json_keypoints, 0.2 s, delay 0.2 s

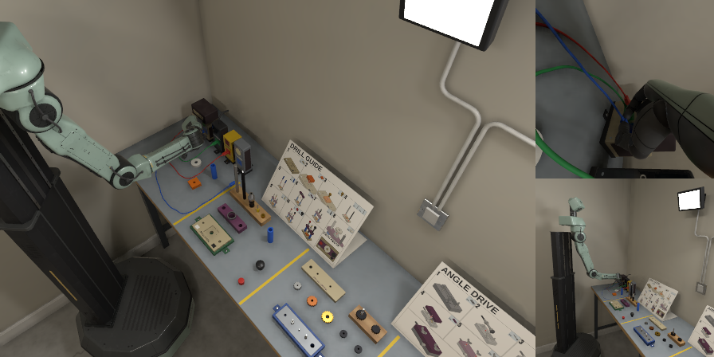R 349 570 61, 33 56 -76, -69 69 21, 0, tips 23 42 129, 24 68 131, 8 55 75, -14 52 67. Base. Camera 741 -776 1379, -4 63 -77, 100 6 0
{"arm": {"points": [309.9, 503.1, 152.1, 356.5, 562.9, 58.5, 342.5, 577.0, 62.8], "thumb": [23.2, 41.7, 128.5], "index": [24.5, 67.6, 130.7], "middle": [8.3, 54.6, 75.0], "ring": [-13.5, 52.3, 66.9]}, "base": [0.0, 0.0, 0.000]}

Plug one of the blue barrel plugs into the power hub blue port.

{"arm": {"points": [318.6, 510.8, 152.4, 365.2, 570.6, 58.9, 351.4, 584.5, 63.1], "thumb": [25.9, 60.8, 118.2], "index": [28.9, 49.3, 118.5], "middle": [8.3, 54.6, 75.1], "ring": [-14.0, 52.3, 66.8]}}
